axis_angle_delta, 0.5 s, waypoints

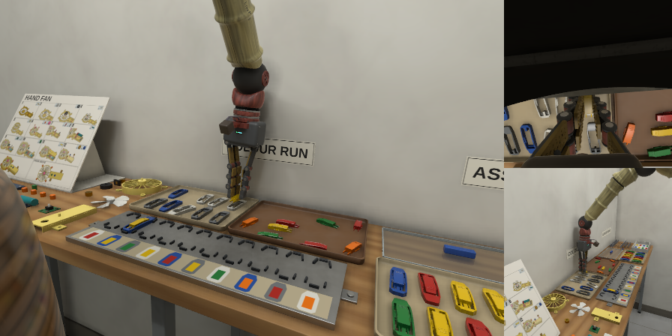R 714 45 48, 0 7 -100, -6 -100 -7, 13. Base. Camera 85 -257 267, 90 38 -22, 40 -92 4

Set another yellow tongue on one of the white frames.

position: 0.1 0.3 -0.2; rotation: 0.62 -0.47 -0.63 0.7; gripper: 0.9
